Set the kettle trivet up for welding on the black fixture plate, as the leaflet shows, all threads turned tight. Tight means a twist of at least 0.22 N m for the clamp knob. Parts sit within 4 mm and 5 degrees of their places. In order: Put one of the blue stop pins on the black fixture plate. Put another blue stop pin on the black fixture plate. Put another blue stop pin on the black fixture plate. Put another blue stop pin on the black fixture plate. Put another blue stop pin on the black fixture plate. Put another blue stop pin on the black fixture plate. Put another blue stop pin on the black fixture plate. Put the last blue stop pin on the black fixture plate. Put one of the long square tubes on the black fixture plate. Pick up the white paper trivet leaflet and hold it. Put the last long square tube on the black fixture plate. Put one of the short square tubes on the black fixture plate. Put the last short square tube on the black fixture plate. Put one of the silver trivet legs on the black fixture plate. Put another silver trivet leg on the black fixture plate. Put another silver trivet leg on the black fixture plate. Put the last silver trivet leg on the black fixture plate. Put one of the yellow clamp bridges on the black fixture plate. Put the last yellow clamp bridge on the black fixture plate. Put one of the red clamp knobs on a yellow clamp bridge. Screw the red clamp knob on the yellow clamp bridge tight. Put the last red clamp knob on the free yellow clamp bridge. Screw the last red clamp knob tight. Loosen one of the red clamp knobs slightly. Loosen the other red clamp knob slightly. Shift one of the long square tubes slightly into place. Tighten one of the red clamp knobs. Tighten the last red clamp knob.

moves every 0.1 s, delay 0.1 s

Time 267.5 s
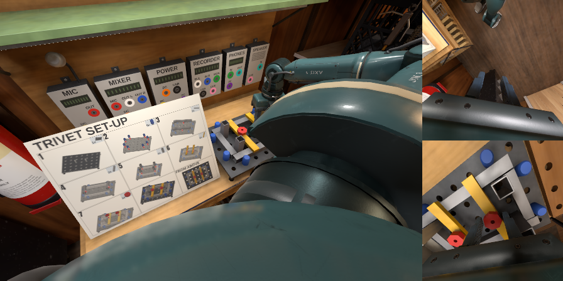C548 R549611377500600500592500539044e596530322 L402583213500600500474500403036e400536138 E451548

R500500500500442500500
R500500500500443500500
R500500500500443500500
R500500500500442500500e501502499
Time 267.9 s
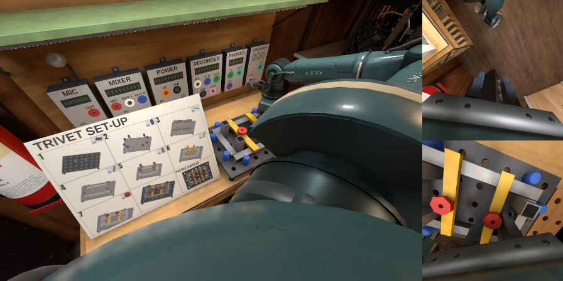C548 R549611377500600500540500592044e596531322 L402584214500600500474500403036e400536138 E451548

R500500500500442500500
R500500500500443500500
R500500500500443500500
R500500500500443500500e499502502
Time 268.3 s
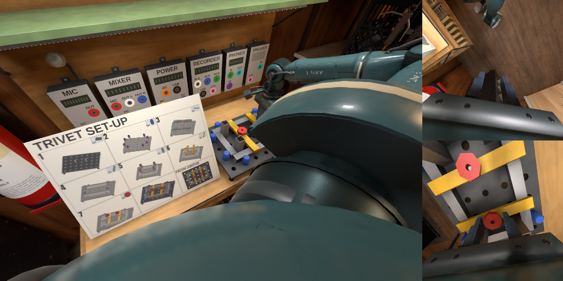C548 R549611377500600501455499589044e596530322 L402583213500600500474500403036e400536138 E451548

R500500500500442500500
R500500501500442500500
R500501500500443500500e500501500
R500500500500443500500
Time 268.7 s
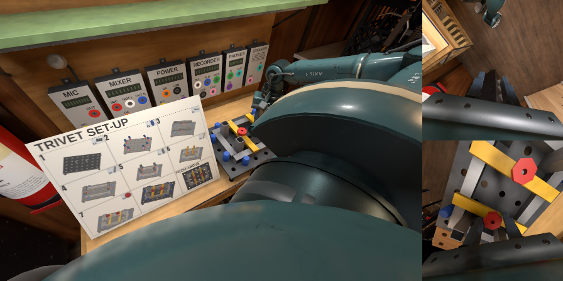C548 R549612377500600500402500522044e596531322 L402584214500600500474500403036e400536138 E451548

R500500500500450500500
R500500500500465500500
R500500500500480500485
hold
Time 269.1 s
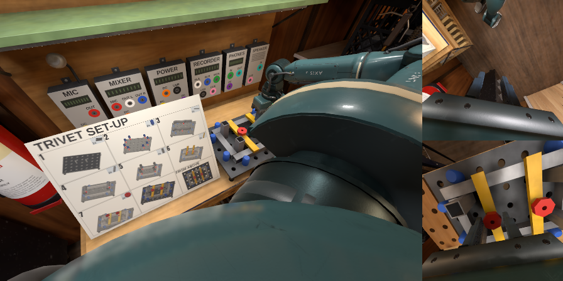C548 R549612377499600500412500453044e596531322 L402584213500600500474500403036e400536138 E451548

hold
hold
R500500500500513500500e501503499
R500500500500535500500
